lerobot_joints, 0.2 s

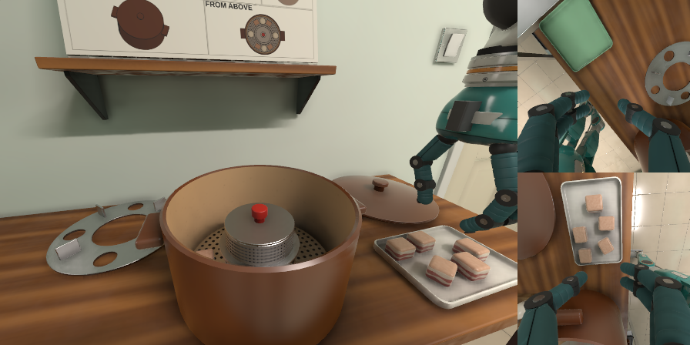R joints 80 90 -79 123 93 -74 -130, 366 -327 132, 0 1 -100, -100 0 0, 46, tips 0 -32 146, 12 31 147, -12 31 147. L joints 74 87 -57 117 -81 89 11, 391 322 206, 1 -1 -100, 80 -60 1, 39, tips 0 29 146, 12 -28 146, -12 -28 146. Torso joints 482. Base. Head -14 22. Camera 198 -23 275, 90 -23 -37, -24 -97 0
{"right_j1.pos": 79.9, "right_j2.pos": 90.3, "right_j3.pos": -79.1, "right_j4.pos": 122.7, "right_j5.pos": 93.2, "right_j6.pos": -73.9, "right_j7.pos": -129.9, "right_grip.pos": 37, "right_thumb_x.pos": 0.0, "right_thumb_y.pos": -32.3, "right_thumb_z.pos": 145.7, "right_index_x.pos": 11.5, "right_index_y.pos": 31.3, "right_index_z.pos": 146.8, "right_middle_x.pos": -11.5, "right_middle_y.pos": 31.3, "right_middle_z.pos": 146.8, "left_j1.pos": 73.9, "left_j2.pos": 87.3, "left_j3.pos": -57.0, "left_j4.pos": 117.1, "left_j5.pos": -81.2, "left_j6.pos": 89.3, "left_j7.pos": 11.4, "left_grip.pos": 31, "left_thumb_x.pos": 0.0, "left_thumb_y.pos": 28.7, "left_thumb_z.pos": 145.7, "left_index_x.pos": 11.5, "left_index_y.pos": -27.9, "left_index_z.pos": 146.3, "left_middle_x.pos": -11.5, "left_middle_y.pos": -27.7, "left_middle_z.pos": 146.4, "t1.pos": 481.8, "forward.pos": 0.0, "left.pos": 0.0, "turn_left.pos": 0.0, "pan.pos": -14.1, "tilt.pos": 21.9}

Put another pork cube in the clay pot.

{"right_j1.pos": 74.7, "right_j2.pos": 95.1, "right_j3.pos": -81.9, "right_j4.pos": 119.2, "right_j5.pos": 91.9, "right_j6.pos": -68.2, "right_j7.pos": -139.1, "right_grip.pos": 37, "right_thumb_x.pos": 0.0, "right_thumb_y.pos": -32.5, "right_thumb_z.pos": 145.7, "right_index_x.pos": 11.5, "right_index_y.pos": 31.9, "right_index_z.pos": 146.8, "right_middle_x.pos": -11.5, "right_middle_y.pos": 31.9, "right_middle_z.pos": 146.8, "left_j1.pos": 73.7, "left_j2.pos": 86.9, "left_j3.pos": -57.3, "left_j4.pos": 116.9, "left_j5.pos": -81.4, "left_j6.pos": 89.3, "left_j7.pos": 11.3, "left_grip.pos": 31, "left_thumb_x.pos": 0.0, "left_thumb_y.pos": 28.5, "left_thumb_z.pos": 145.5, "left_index_x.pos": 11.5, "left_index_y.pos": -28.3, "left_index_z.pos": 146.4, "left_middle_x.pos": -11.5, "left_middle_y.pos": -27.8, "left_middle_z.pos": 146.3, "t1.pos": 483.2, "forward.pos": 0.0, "left.pos": -0.1, "turn_left.pos": 0.0, "pan.pos": -14.0, "tilt.pos": 21.9}
